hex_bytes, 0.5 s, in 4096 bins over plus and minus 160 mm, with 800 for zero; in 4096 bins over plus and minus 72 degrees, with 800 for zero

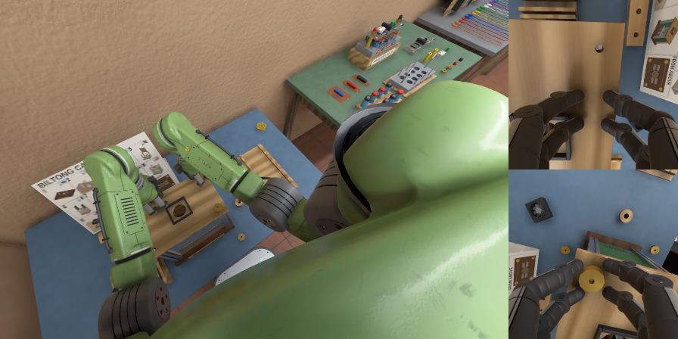R -200 641 319, 0 100 0, 79 0 -61, 20, tips 19 -18 147, 18 18 147, -18 18 147, -18 -18 147. L -330 646 227, -1 100 2, -57 -2 82, 20, tips 18 18 146, 18 -18 147, -18 -18 147, -18 17 146. Base. Camera 1660, 0 88 48, 100 0 0

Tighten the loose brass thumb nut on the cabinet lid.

7FD7F5803800802189D6F800800800800800800800800800800800800800800800800800800BBC800800800800800800800800800800800800800800800
